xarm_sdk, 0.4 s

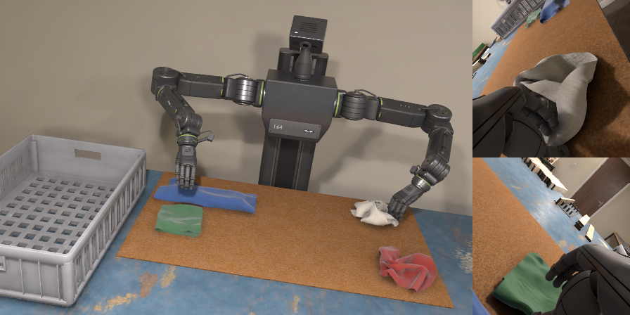R 533 -321 94, 14 3 -99, 97 21 14, 41, tips 12 13 105, 18 66 105, 3 66 105, -11 66 102, -23 68 92. L 396 373 14, 1 -1 -100, -50 87 -1, 22, tips 13 -23 104, 18 -59 105, 3 -56 105, -11 -51 102, -23 -56 92. Base. Camera 1856 -92 807, -91 -6 -41, -11 99 10
right.set_servo_cartesian([533.2, -320.5, 93.6, 171.8, 0.2, 102.1])
right.set_gripper_position(427)
right.move_thumb(12.4, 12.8, 104.6)
right.move_index(17.6, 65.9, 105.3)
right.move_middle(3.0, 65.9, 105.5)
right.move_ring(-10.7, 66.3, 102.2)
right.move_little(-23.1, 68.0, 91.5)
left.set_servo_cartesian([396.3, 372.6, 14.0, -179.4, 0.0, -150.0])
left.set_gripper_position(229)
left.move_thumb(12.9, -23.4, 104.3)
left.move_index(17.6, -59.1, 105.1)
left.move_middle(3.4, -56.4, 104.9)
left.move_ring(-10.6, -51.2, 102.5)
left.move_little(-23.3, -55.9, 92.0)
base.move(0.0, 0.0, 0.0)

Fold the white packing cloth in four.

right.set_servo_cartesian([533.5, -320.0, 93.6, 171.8, 0.2, 102.1])
right.set_gripper_position(432)
right.move_thumb(12.8, 12.5, 104.7)
right.move_index(17.6, 66.6, 105.4)
right.move_middle(3.7, 66.7, 105.1)
left.set_servo_cartesian([395.8, 374.0, 11.4, -179.8, 0.0, -149.9])
left.set_gripper_position(103)
left.move_thumb(13.0, -29.9, 104.3)
left.move_index(17.6, -53.0, 105.2)
left.move_middle(3.5, -50.5, 105.0)
left.move_ring(-10.6, -41.4, 102.5)
left.move_little(-23.4, -46.1, 92.1)
